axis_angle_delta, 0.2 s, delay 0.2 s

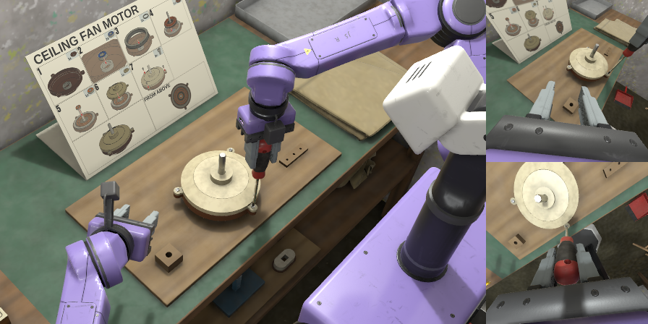R 415 -118 1042, -4 3 -100, -42 -91 -1, 33. L 482 133 1027, 40 -73 -56, -88 -48 1, 42. Base. Camera -27 532 1924, 39 -53 -75, -74 -66 8

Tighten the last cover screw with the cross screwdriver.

right position: 0.1 0.1 -0.2; rotation: 0.00 0.01 -1.00 64.3; gripper: 0.0
left position: 0.1 0.0 0.0
base: 0.0 0.0 0.0
